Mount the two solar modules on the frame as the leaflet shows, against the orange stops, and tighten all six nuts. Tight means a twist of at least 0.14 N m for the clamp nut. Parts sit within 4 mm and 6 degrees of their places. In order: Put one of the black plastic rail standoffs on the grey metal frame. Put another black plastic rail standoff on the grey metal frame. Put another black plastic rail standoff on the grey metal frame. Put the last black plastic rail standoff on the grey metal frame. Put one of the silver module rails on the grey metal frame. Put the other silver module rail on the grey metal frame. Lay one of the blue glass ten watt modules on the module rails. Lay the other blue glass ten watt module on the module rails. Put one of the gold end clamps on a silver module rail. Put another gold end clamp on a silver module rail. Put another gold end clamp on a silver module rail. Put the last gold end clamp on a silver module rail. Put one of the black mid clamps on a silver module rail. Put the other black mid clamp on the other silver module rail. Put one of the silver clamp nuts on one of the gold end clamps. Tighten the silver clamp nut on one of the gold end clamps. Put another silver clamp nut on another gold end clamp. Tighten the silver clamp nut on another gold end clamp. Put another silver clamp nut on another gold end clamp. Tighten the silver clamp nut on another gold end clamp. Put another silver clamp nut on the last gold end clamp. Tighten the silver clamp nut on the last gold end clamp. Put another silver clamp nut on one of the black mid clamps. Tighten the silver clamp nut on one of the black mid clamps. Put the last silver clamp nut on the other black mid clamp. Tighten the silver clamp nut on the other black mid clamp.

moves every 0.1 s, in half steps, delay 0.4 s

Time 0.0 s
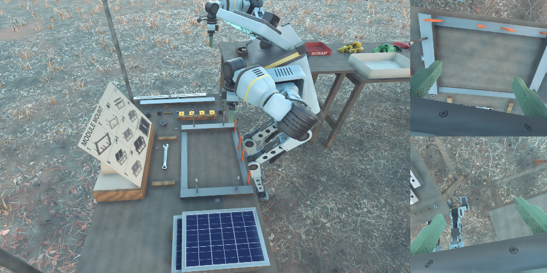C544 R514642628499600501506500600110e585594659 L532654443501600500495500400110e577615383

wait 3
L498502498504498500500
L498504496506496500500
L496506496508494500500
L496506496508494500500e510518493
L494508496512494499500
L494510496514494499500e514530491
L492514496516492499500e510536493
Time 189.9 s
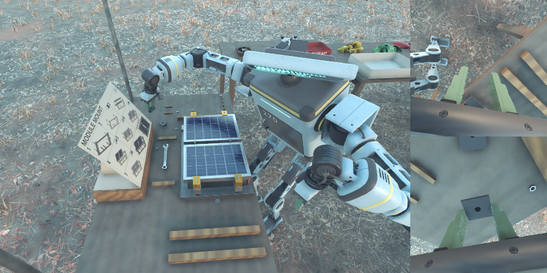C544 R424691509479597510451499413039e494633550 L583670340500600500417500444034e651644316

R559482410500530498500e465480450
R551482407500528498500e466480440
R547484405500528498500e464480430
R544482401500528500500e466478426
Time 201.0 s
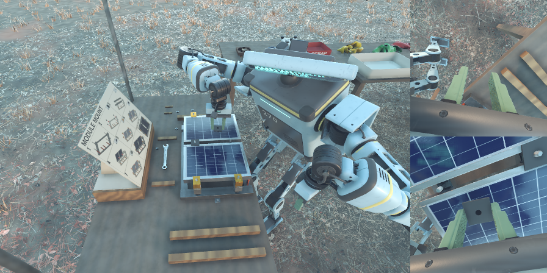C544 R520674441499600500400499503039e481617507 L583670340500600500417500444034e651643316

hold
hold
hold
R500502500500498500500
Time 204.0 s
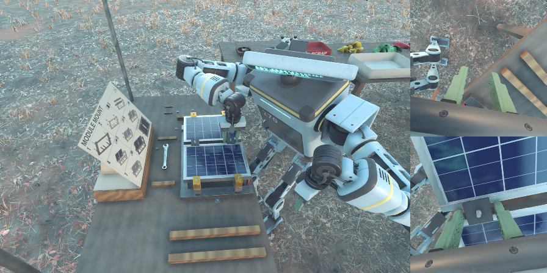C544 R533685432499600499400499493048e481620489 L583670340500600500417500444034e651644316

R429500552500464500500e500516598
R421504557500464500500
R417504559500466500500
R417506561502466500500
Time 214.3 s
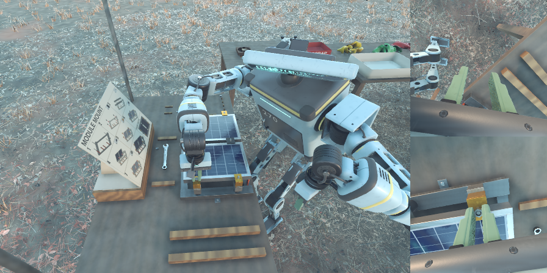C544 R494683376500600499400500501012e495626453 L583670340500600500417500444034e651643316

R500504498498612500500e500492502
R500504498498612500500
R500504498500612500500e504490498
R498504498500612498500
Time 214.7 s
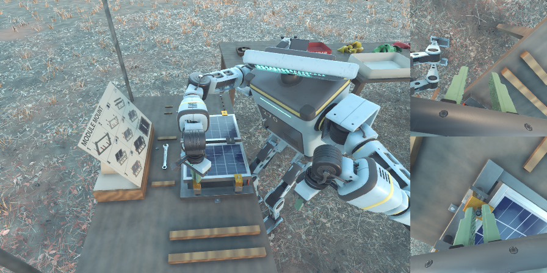C544 R494683375499600500432500573012e496624452 L583670340500600500417500444034e651643316

R498504498498610500500e500492500
R498504498498612500500e500490500
R498504498498612500500
R498504500500604500500e506486500
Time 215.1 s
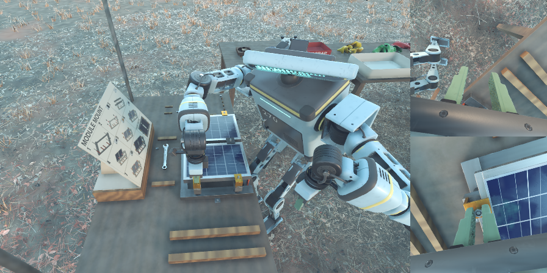C544 R494683375499600500508500600012e496622452 L583670340500600500417500444034e651643316

R498504500500564500500
R500504500500524500500
hold
hold
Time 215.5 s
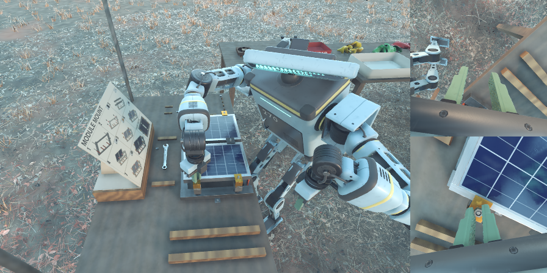C544 R494683375500600499579501562012e497620452 L583670340500600500417500444034e652643316

R500504500500454500510
R500504500500406500509
R498504500500388500500e496510504
R498500500498386500500
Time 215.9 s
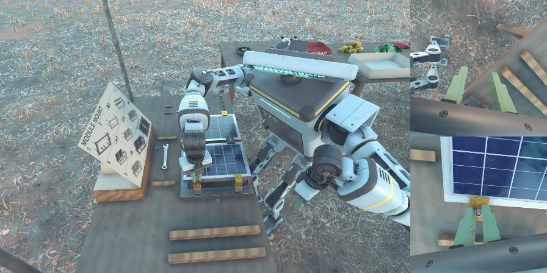C544 R494683375500600499593500537012e497619452 L583670340500600500417500444034e651643316

R500498500500386500500
R500500500500386500500e498510498
R500500500500388500500
R500500500500388502500
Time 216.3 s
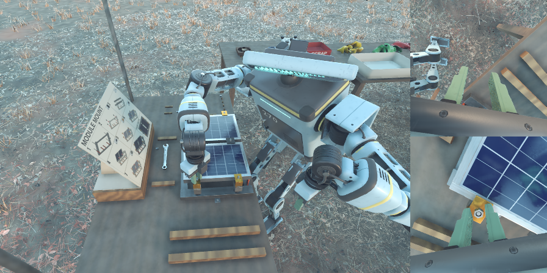C544 R494684375500600499561501579021e496621452 L583670340500600500417500444034e651643316

R500500500500386500500e498508502
R500500500500386500500
R498500500500388500500
R500500500500386500500e500506498
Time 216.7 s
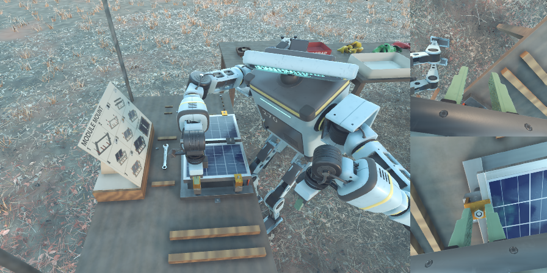C544 R494683375500600499482501598021e496623452 L583670340500600500417500444034e651643316

R500500500500388500500
R500500500500388502500
R500502500500388500500e498508502
R500500500500386500500
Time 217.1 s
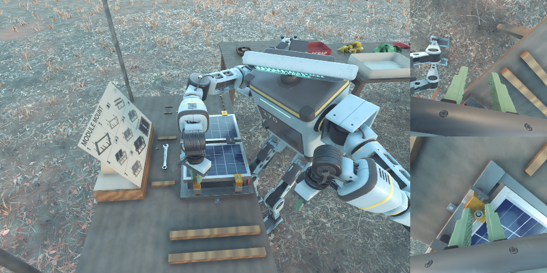C544 R494683375500600499415500553021e495625453 L583670340500600500417500444034e651644316

R500500500500386500500e500502500
R500498500500388500500
R500500500500388500500
R500502500500388500500e498506504
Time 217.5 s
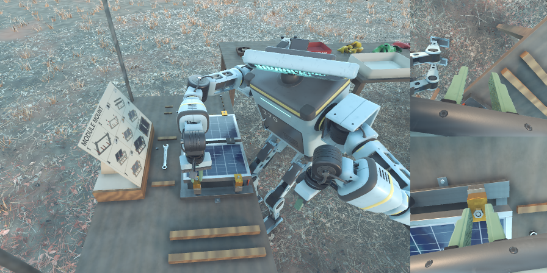C544 R494683375500600499404500473021e495627453 L583670340500600500417500444034e651643316

R500500500498388500500
R500498500498386500500
R500498500500386502500e500502502
R500500500500388502500
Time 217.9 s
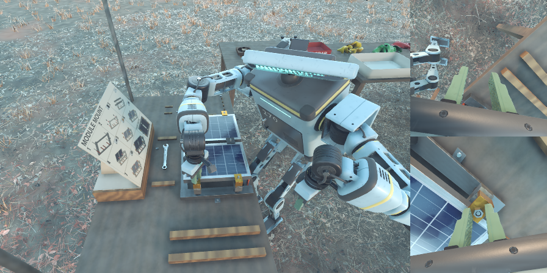C544 R494683375500600499456500410021e495628453 L583670340500600500417500444034e651643316

R500500500500388500500e500500502
R500502500500402500486
R500500500500480500500
R500502500500562500500e500496502
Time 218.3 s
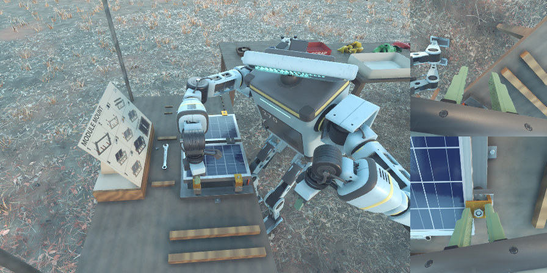C544 R493683376500600499537499407021e494629453 L583670340500600500417500444034e651643316

R500502500500604500500
R500502500500614500500
R500502500500614500500e500496502
R500502500500612498500
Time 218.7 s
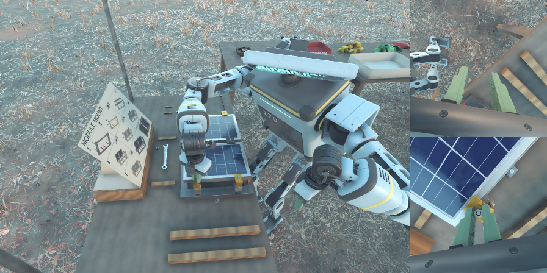C544 R494683375500600499580500440012e495630453 L583670340500600500417500444034e651643316

R500502500500612498500e502490498
R500502500500614500500
R500502500500614500500
R500502500500614498500
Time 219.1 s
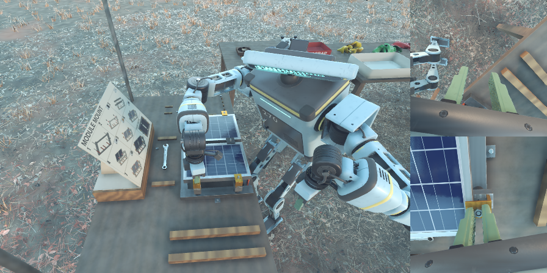C544 R493683375499600499513499401012e495628453 L583670340500600500417500444034e651643316

R500502500500612498500e500496500
R500502500500612500500
R500502500500614500500e502488498
R498502500500614500500
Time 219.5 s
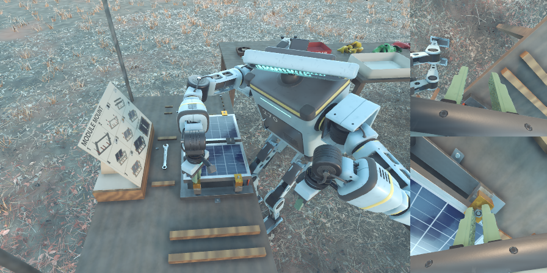C544 R494683375499600499435499424012e495627453 L583670340500600500417500444034e651643316

R498502500500612500500
R498502500500612500500e502492498
R498502500500612500500
R498502500500614500500
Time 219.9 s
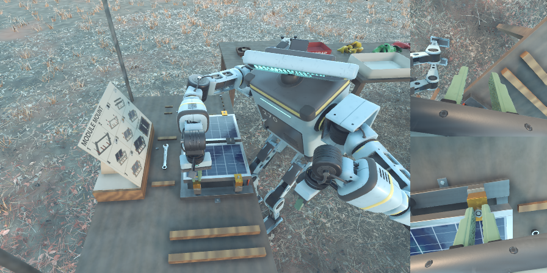C544 R494683376500600499400500497012e495626453 L583670340500600500417500444034e651643316

R498502500500614500500e502492498
R498502500500612500500
R498502500500612500500
R496502500500614500500e502488500
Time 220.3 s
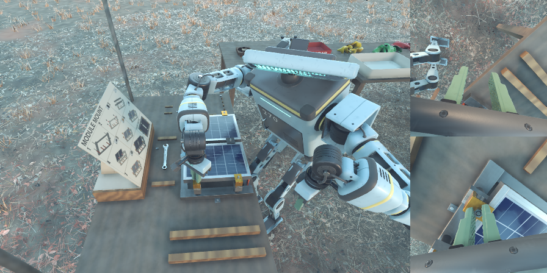C544 R494683375500600499430500572012e495624453 L583670340500600500417500444034e651643316

R496502500500614500500
R496502500500614500500
R496502500500614500500e504490500
R496502500500606500500
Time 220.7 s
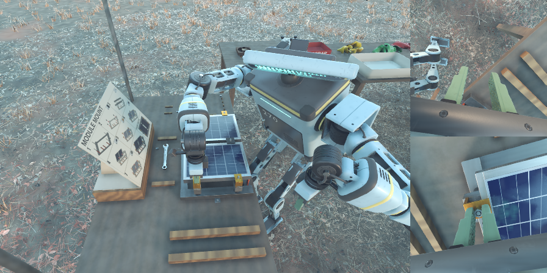C544 R494683375500600499506501600012e496623452 L583670340500600500417500444034e651643316

R498502502500568500500
hold
hold
R498500502500500502500
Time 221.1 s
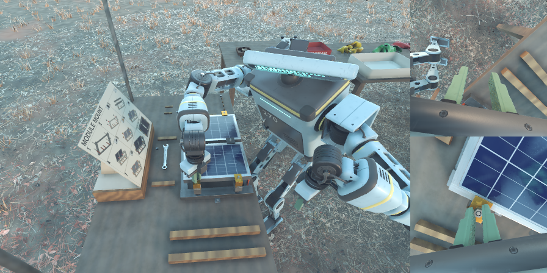C544 R494683375500600499578500562012e497621452 L583670340500600500417500444034e651643316

hold
hold
R498500502500452500510e500498500
R498500502500406500509
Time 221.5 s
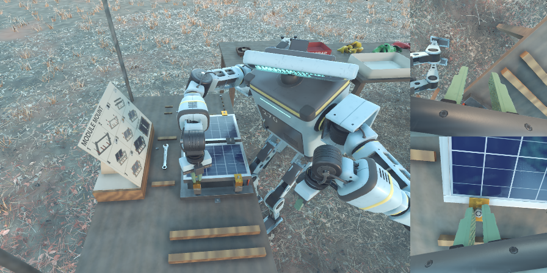C544 R494683375500600499593500536012e497620452 L583670340500600500417500444034e651643316

R498500502500388502500
R498500500500386502500
R500500498500386500500e498506498
R500500500500386500500
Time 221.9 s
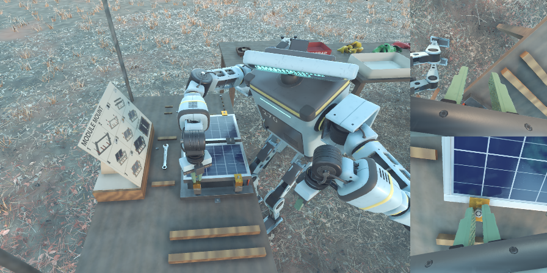C544 R494683375500600499588500547013e497620452 L583670340500600500417500444034e651643316

R502500500500388500500
R500500500500388500500
R500500500500388502500e498506502
R500500500500388502500
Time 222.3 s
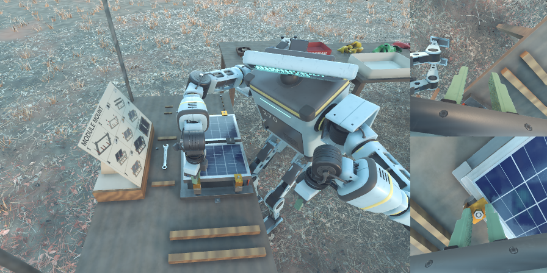C544 R493683376500600499524501597021e496622453 L583670340500600500417500444034e651643316

R502500500500386500500e500504498
R500500500500386500500
R498500500500386500500
R500502500500386500500e500506496
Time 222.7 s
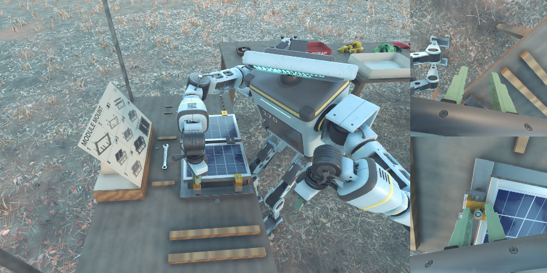C544 R493683376500600499445501584021e495624453 L583670340500600500417500444034e651644316

R500498498500386500500
R500498500500386502500
R500500500500388502500e500504498
R500502500500388500500
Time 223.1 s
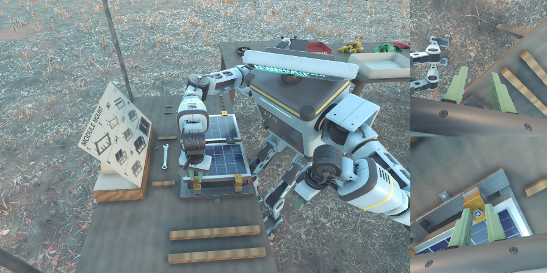C544 R493683376500600499401500515021e495626453 L583670340500600500417500444034e651643316

R502500500500386500500
R500500500500388500500e500504498
R500500500500388500500
R500500500500386500500
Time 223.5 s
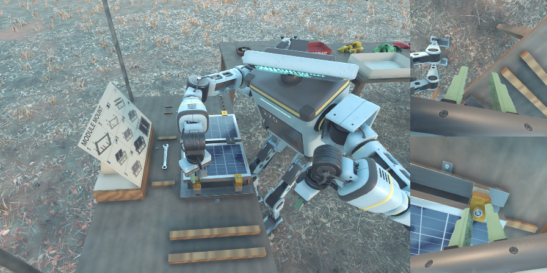C544 R493683375500600499422499437021e495627453 L583670340500600500417500444034e651643316

R500500500500388500500e500502500
R500500500498388500500
R500498500498386500500
R500500500500402502486e500502500
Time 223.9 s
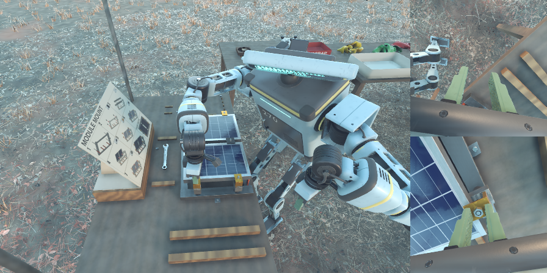C544 R493683375500600499495499400021e495628453 L583670340500600500417500444034e651643316

R500500500500480502500
R500500500500564500500
R500500500500606498500e500496502
R500500500500614498500
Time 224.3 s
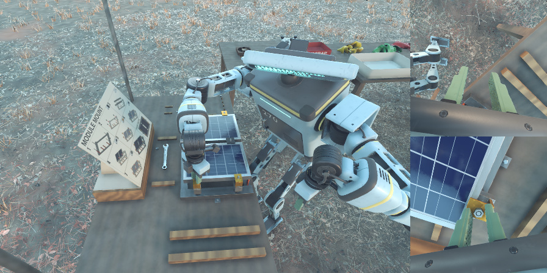C544 R494683375500600499571499430021e494630453 L583670340500600500417500444034e651643316

R500500500500614500500e502490498
R500500500500614500500
R500500500500612500500
R500500500500614500500e500496502
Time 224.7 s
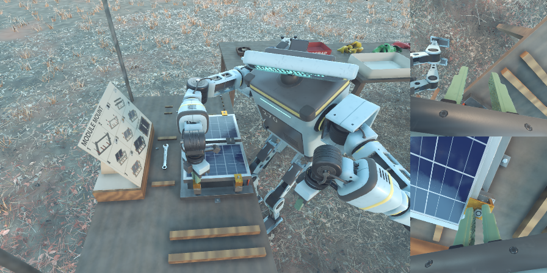C544 R494683375500600499552499415012e494629453 L583670340500600500417500444034e651643316

R500500500500614500500
R500500500500612500500e502490498
R500500500500612498500
R500500500500612498500
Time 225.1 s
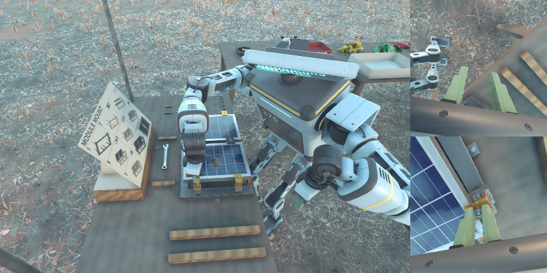C544 R494683375500600499471499404012e495628453 L583670340500600500417500444034e651643316

R498500500500614500500e502490500
R498500500500614500500
R498500500500612500500
R498500500500614500500e502490500
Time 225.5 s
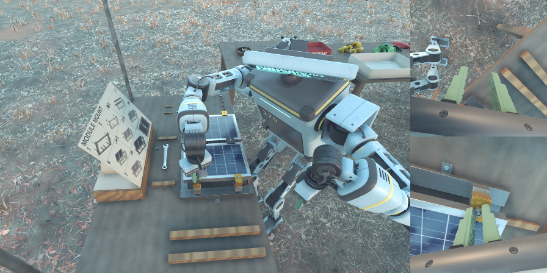C544 R494683375500600499410499457012e495627453 L583670340500600500417500444034e651643316

R498500500500614500500
R498500500500614500500
R498500500500612500500e502492500
R498500500500614500500
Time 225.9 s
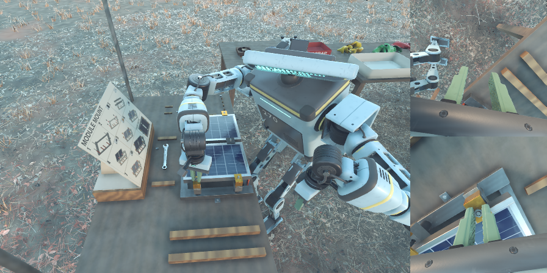C544 R494683375500600499407500538012e495626453 L583670340500600500417500444034e651643316

R498500500500612500500e502490500
R498500500500614500500
R498500500500614500500e502486500
R498500500500614500500
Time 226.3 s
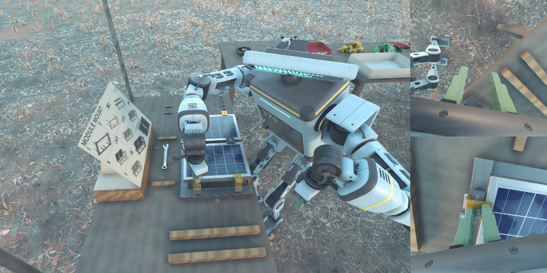C544 R494683375500600499466501594012e496624453 L583670340500600500417500444034e651643316

R498500500500614500500
R498500500500606500500e504488500
R498500502500566500500
R498500502500524500500
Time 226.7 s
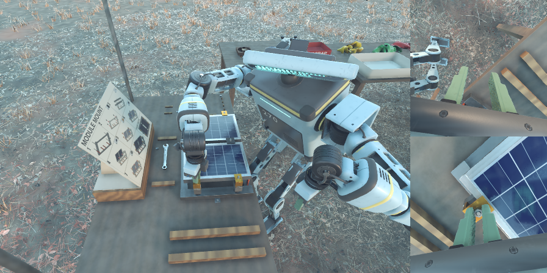C544 R494683375500600499547501588012e496622452 L583670340500600500417500444034e651643316

hold
hold
R498500500500452500510
R498500500500406502509
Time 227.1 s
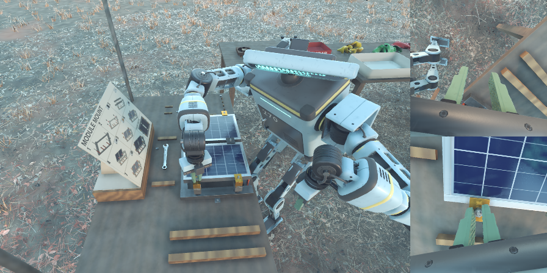C544 R494683375500600499593500537012e497620452 L583670340500600500417500444034e651643316

R500500502500388500500e496508500
R500500500500386500500
R500500500500386500500
R500500500500386500500e498508500
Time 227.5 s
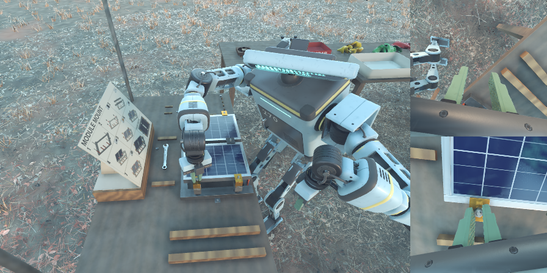C544 R494683375500600499589501546020e496620452 L583670340500600500417500444034e651643316

R500500500500388502500
R502500500500388502500
R502500500500388500500e498508500
R500500500500386500500
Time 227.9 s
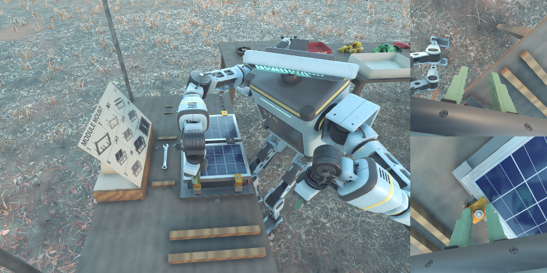C544 R493683375500600499525501597021e496623453 L583670340500600500417500444034e651643316

R500500500500386500500
R500500500500386500500e500504498
R500500500500388502500
R500498500500388502500
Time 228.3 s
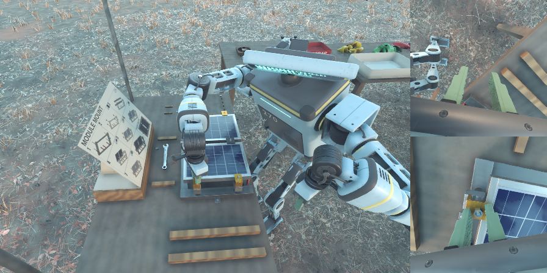C544 R494683375500600499445501584021e495624453 L583670340500600500417500444034e651643316

R500502500500386500500e500506496
R500500500500386500500
R500500500500388500500
R500500500500388500500
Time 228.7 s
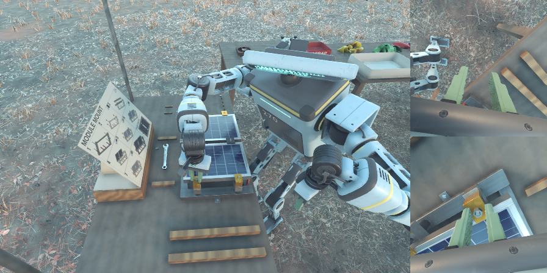C544 R493683375500600499401500516021e495626453 L583670340500600500417500444034e651643316

R500500500500386502500e500500500
R500500500500386502500
R500498500500388500500
R500500500500388500500e500502498
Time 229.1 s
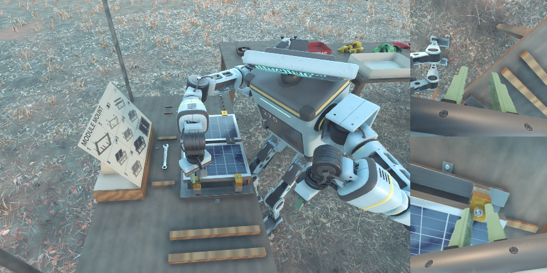C544 R493683376500600499422499437021e495628453 L583670340500600500417500444034e651643316

R500500500500388500500
R502500500500388500500
R500500498500388500500
R500500500500402500486e500502500
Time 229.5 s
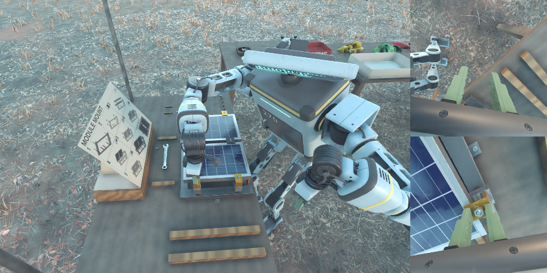C544 R493683376500600499495499400021e495629453 L583670340500600500417500444034e651643316

R500500500498480500500
R500500500500564500500
R500500500500606500500e502492498
R500500500500612500500
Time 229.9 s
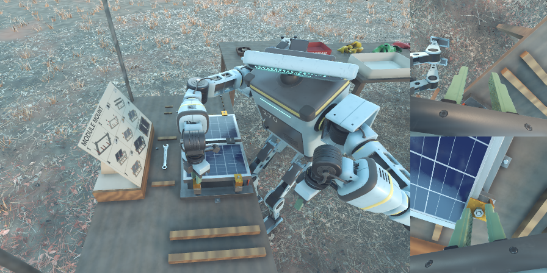C544 R493683375500600499570500429021e495630453 L583670340500600500417500444034e651643316

R500500500500612500500
R500500500500612500500e500494502
R500500500500614500500
R500500500500614500500
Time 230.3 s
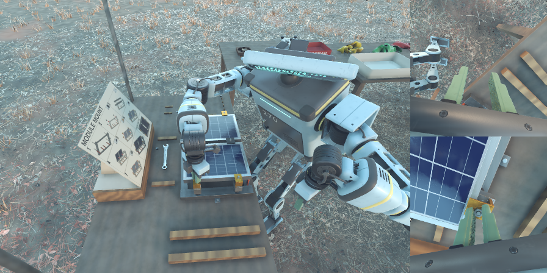C544 R494683375500600499551499414012e495629453 L583670340500600500417500444034e651643316

R500500500500614500500e502492498
R500500500500612498500
R500500500500612498500
R498500500500614500500e500494502
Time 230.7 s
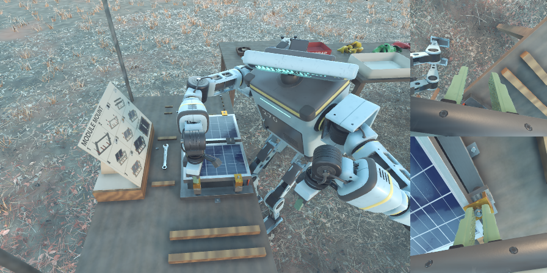C544 R494683375500600499471499404012e495628453 L583670340500600500417500444034e651643316

R498500500500614500500
R498500500500614500500e502490498
R498500500500614500500
R498500500500614500500
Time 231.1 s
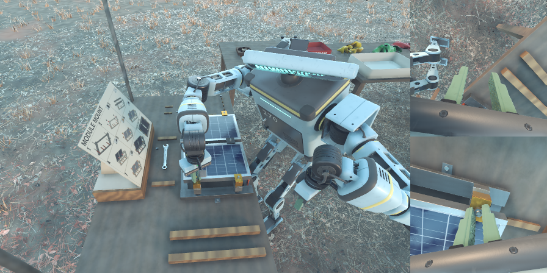C544 R494683375500600499410500457012e495627453 L583670340500600500417500444034e651643316

R498500500500612500500e502490498
R498500500500614500500
R498500500500612500500
R498500500500614500500e502488502
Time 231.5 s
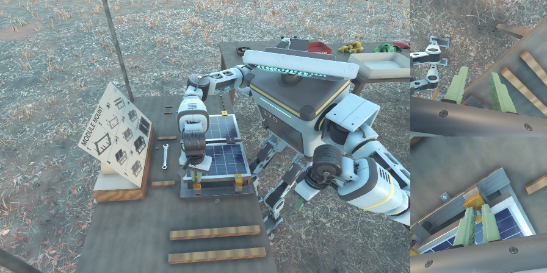C544 R494683375500600499408500539012e495626453 L583670340500600500417500444034e651643316

R498500500500614500500
R498500500500612500500
R498500500500612500500e502488500
R498500500500614500500
